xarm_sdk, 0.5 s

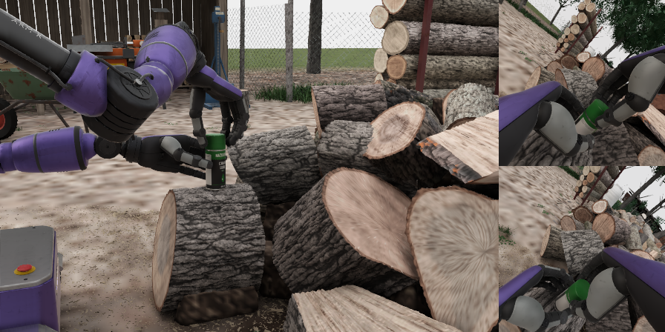R 837 136 514, -2 -5 -100, 94 35 -4, 57, tips 26 41 217, 37 124 220, 6 125 219, -22 119 213, -48 123 191. L 831 136 441, 67 -71 -24, -72 -69 6, 59, tips 27 -39 217, 37 -124 220, 7 -125 219, -22 -121 213, -48 -123 191. Camera 419 -1291 827, 34 90 -26, 94 -35 1
right.set_servo_cartesian([837.2, 136.1, 514.3, -177.7, 2.4, 110.6])
right.set_gripper_position(291)
right.move_thumb(26.2, 40.8, 217.3)
right.move_index(37.1, 124.1, 219.7)
right.move_middle(6.5, 124.7, 219.2)
right.move_ring(-21.6, 119.3, 212.8)
right.move_little(-48.4, 122.8, 191.2)
left.set_servo_cartesian([831.3, 136.1, 441.2, 165.7, -75.7, -32.0])
left.set_gripper_position(300)
left.move_thumb(26.6, -39.1, 217.4)
left.move_index(36.9, -124.3, 219.6)
left.move_middle(6.8, -125.0, 218.7)
left.move_ring(-22.0, -120.9, 212.7)
left.move_little(-47.9, -123.1, 190.8)

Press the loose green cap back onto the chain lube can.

right.set_servo_cartesian([836.9, 136.5, 517.4, -177.6, 2.4, 110.6])
right.set_gripper_position(222)
right.move_thumb(26.3, 41.6, 217.3)
right.move_index(36.6, 121.1, 218.7)
right.move_middle(6.6, 123.7, 219.1)
right.move_little(-48.3, 122.7, 191.2)
left.set_servo_cartesian([831.4, 136.3, 441.1, 165.7, -75.8, -32.1])
left.set_gripper_position(225)
left.move_thumb(26.1, -62.5, 212.4)
left.move_index(35.8, -109.5, 216.7)
left.move_middle(7.1, -117.4, 216.3)
left.move_ring(-21.8, -118.7, 212.0)
left.move_little(-47.9, -122.9, 190.8)
